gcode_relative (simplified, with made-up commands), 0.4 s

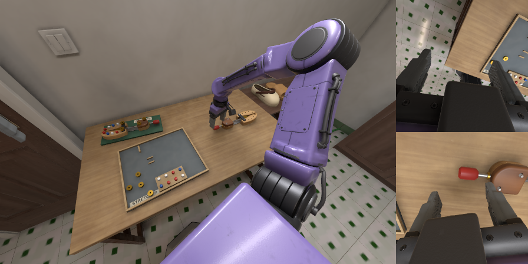R 448 -459 87, 0 -1 -100, 6 -100 1, 72. L 600 240 316, 0 0 -100, 0 -100 0, 94. Base. Head -39 49. Camera 111 -49 597, 51 -41 -75, -63 -78 0

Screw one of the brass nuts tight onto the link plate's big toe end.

T1 G91 G1 X6.8 Y107.1 Z0.0 A0.0 B-0.5 C28.4 S71.7
